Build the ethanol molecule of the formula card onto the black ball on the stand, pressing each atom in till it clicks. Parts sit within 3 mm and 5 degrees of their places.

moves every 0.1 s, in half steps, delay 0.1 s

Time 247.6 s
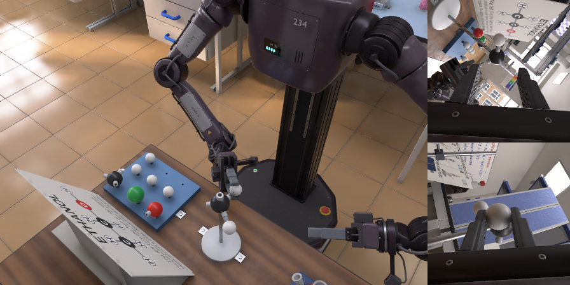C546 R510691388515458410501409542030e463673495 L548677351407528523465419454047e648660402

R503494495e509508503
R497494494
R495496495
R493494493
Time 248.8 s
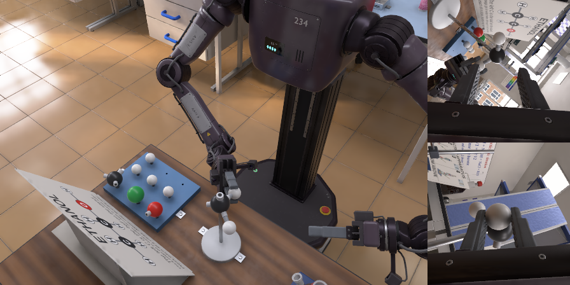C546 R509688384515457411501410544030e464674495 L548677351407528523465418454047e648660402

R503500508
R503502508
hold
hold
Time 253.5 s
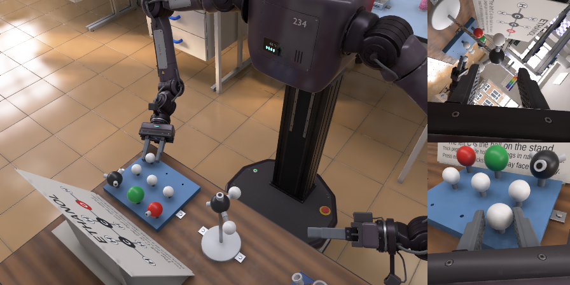C546 R444724444485526405401499515031e451642550 L548677351407528523465418454047e648660402

hold
hold
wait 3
R500472502
R502448502499500496500
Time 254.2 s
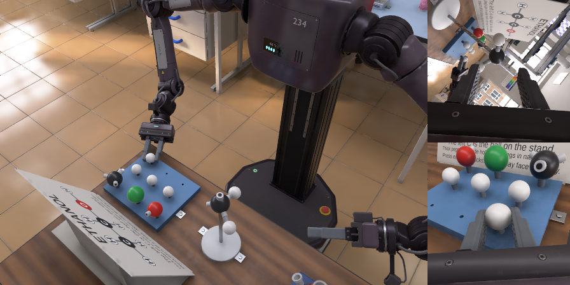C546 R444723444485526405401500515029e451642550 L548677351407528523465418454047e648660402

R507446493497500482500
R515454483494500465500
R529456467492500451500
R538456451490500443500
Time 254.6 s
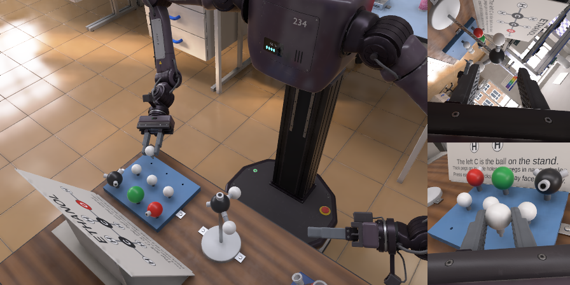C546 R446712441490526404403519515029e451635553 L548677351407528523465418454047e648660402

R548458439490500441500
R553460432490500441500e490520475
R555464430490500441500
R556466427489500439500
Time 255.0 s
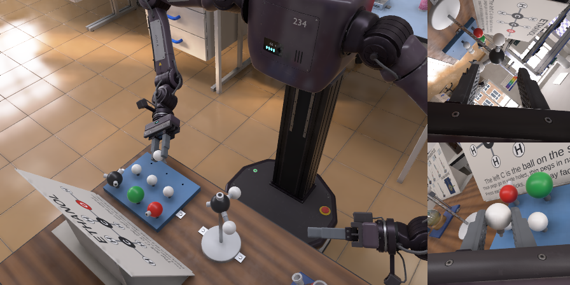C546 R457703427500520402421560512029e449636551 L548677351407528523465418454047e648660402

R558470425489500439500
R558468423490500441500
R558470423490500441500
R558474425489500439500
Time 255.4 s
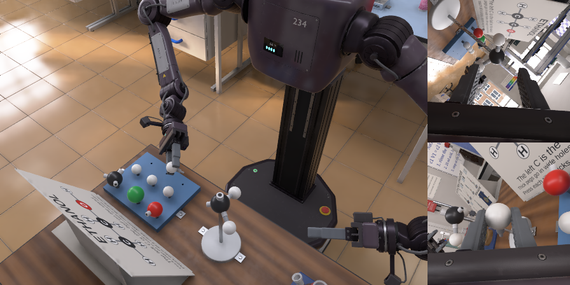C546 R469697410508511401457590507029e448646542 L548677351407528523465418454047e648660402

R556476425489498439500e510558439
R554476426492500441500e515558436
R551476430492500441500e524558439
R544480440490500443500e529556446
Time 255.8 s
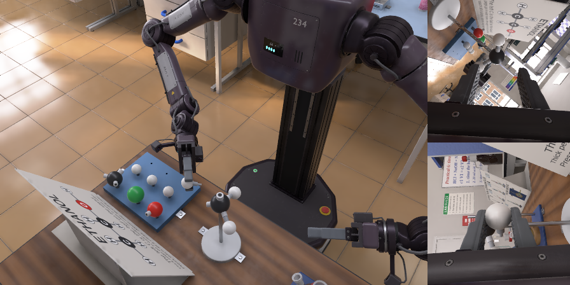C546 R482692393511500401502600500029e451660529 L548677351407528523465419454047e648660402

R531484458492500455500e527542459
R518492477495500468500e520528474
R505496493497500482500
R500498500
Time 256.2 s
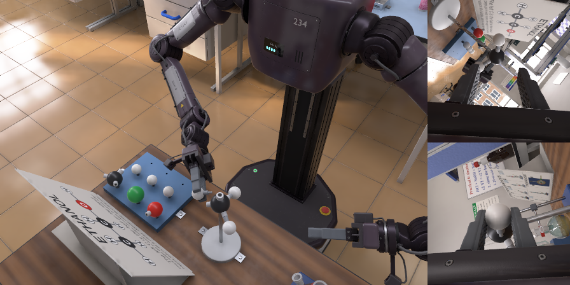C546 R488689384509492401532595495029e457669521 L548677351407528523465418454047e648660402

hold
R500498502
R498498502
R493500493
R483502485500502498500
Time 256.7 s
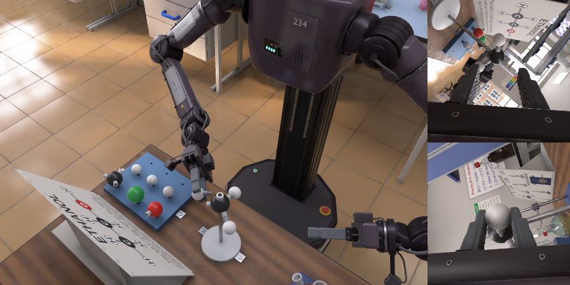C546 R487689384509492401533594495029e457669520 L548677351407528523465418454047e648660402

R478504477
R477504473
R488502476
R499498482
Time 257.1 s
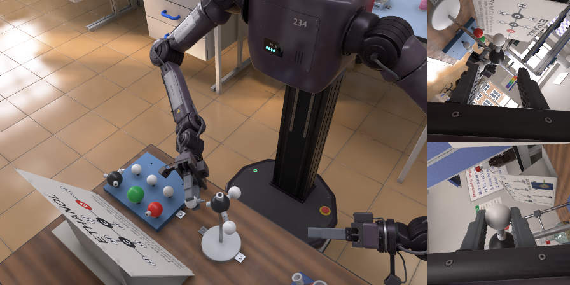C546 R483690378508491401534594495029e457671517 L548677351407528523465418454047e648660402

R507496491
R508494497
R512494500
R514492502
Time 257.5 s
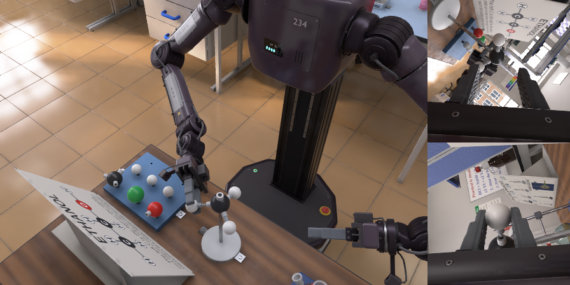C546 R484690376508492401534594495029e458671514 L548677351407528523465418454047e648660402

R522492500
R528490499e504504487
R526490500e502502487
R528488499
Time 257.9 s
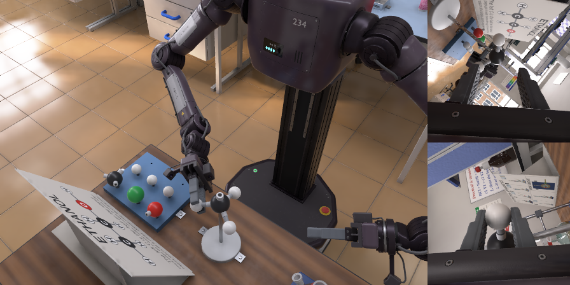C546 R487689375507492401534594495029e459672513 L548677351407528523464419454047e648660402

R518492501
R509496503
R499498504
R493500505498496500500
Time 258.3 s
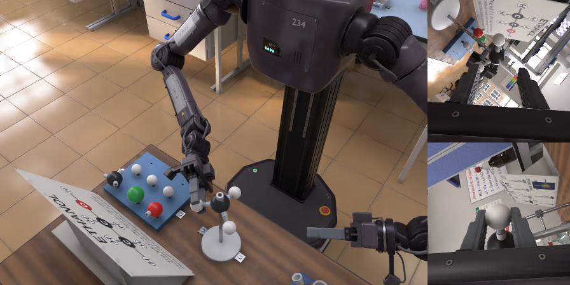C546 R487689375507492401534594495029e459672513 L548677351407528523465419454047e648660402

hold
R494500503
hold
hold
R498500502500500502519
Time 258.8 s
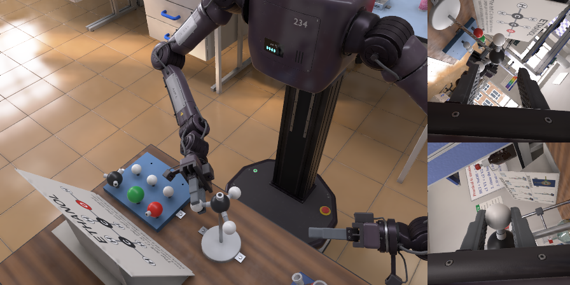C546 R487689375509491401535594495029e459672513 L548677351407528523465418454047e648660402

R500498502
hold
hold
hold
hold
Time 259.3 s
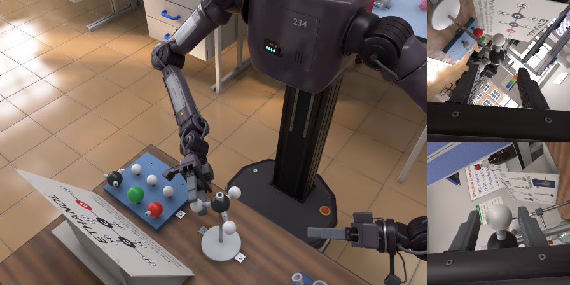C546 R487689375509491401534594495048e459672513 L548677351407528523465418454047e648660402

hold
hold
R499502539
R493506574502500502516
R481508578513498518500
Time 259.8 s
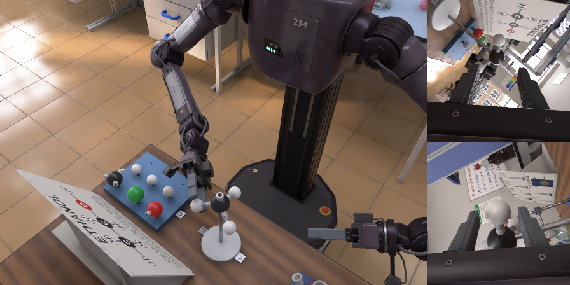C546 R487690380509492401534594496048e458671516 L548677350407528523465419454047e648660402

R467510565527494538500e452428553
R451514557532492545500e449412547
R441516557534490545500e460414550
R433518558536490545500e472420548
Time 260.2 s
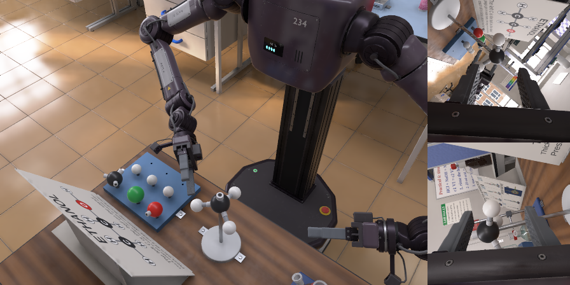C546 R478692394512514402508599515064e449657529 L548677351407528523465418454047e648660402

R427518561536492546500e481426542
R423518560534492547500e488434535
R421520558534492545500
R420522556536492545500
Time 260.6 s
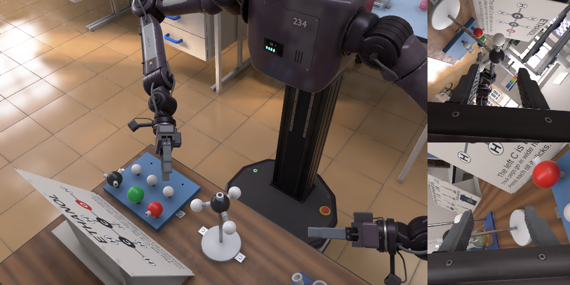C546 R462697407508543410472587540064e445641539 L548677351407528523465418454047e648660402

R420522554536492546500
R420524552534492547500
R419524550534492545500
R423526546536492545500
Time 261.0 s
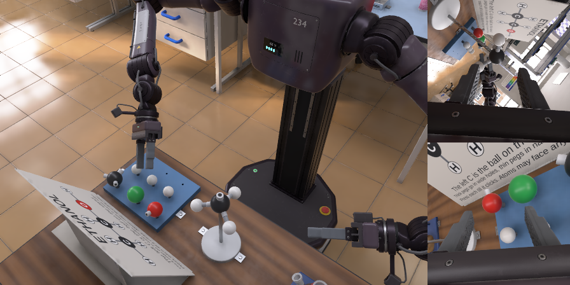C546 R444702419493566425443559557064e444633543 L548677351407528523465418454047e648660402

R426526541536492545500
R433530536536492545500
R442530530534494545500
R460526517527496536500e490512465
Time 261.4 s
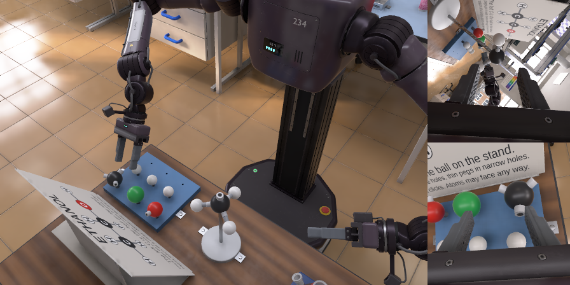C546 R428708427473578444425520564064e443633541 L548677351407528523465418454047e648660402

R479520508519496525500
R492510501
R498502502503500504500
hold
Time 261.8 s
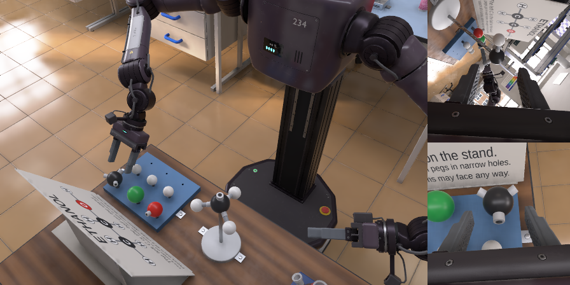C546 R424712428462579452422501563064e442634536 L548677351407528523465419454047e648660402

hold
R491524485
R481546471500502500500
R481546471
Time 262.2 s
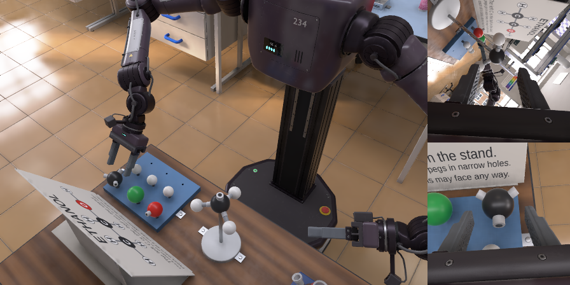C546 R422716426461579452422500563064e442636534 L548677351407528523465418454047e648660402

R484534480500500500460
R492518491500500500460
R498506498498500500460
R500502500
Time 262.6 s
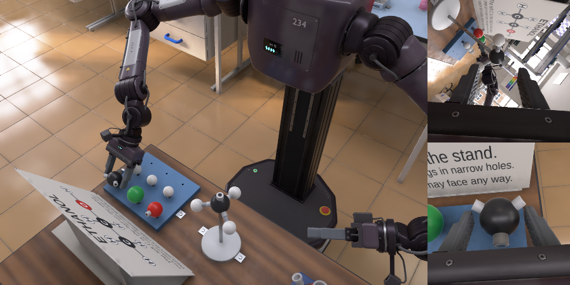C546 R419722422461579453423500563064e441640528 L548677351407528523465418454047e648660402

hold
R500498500500500500460
R500498502500500500490
R500498502500500500490
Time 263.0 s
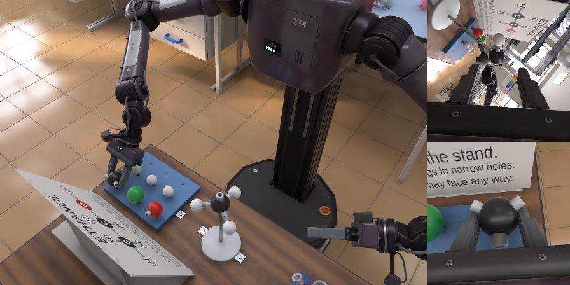C546 R419722422461579452422500563046e441641528 L548677351407528523465418454047e648660402

R500498502500500500490
R500498502
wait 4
R500472502
R502446500
R519434493500492500500
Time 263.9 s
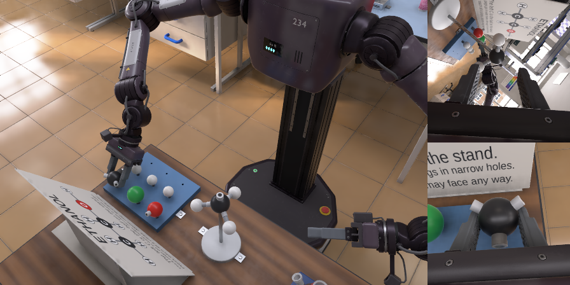C546 R419720422461579452423500563046e441640529 L548677351407528523465419454047e648660402

R538432483500482500500e493476497
R560428471500476500500
R578428460500476500500
R588432454500476500500
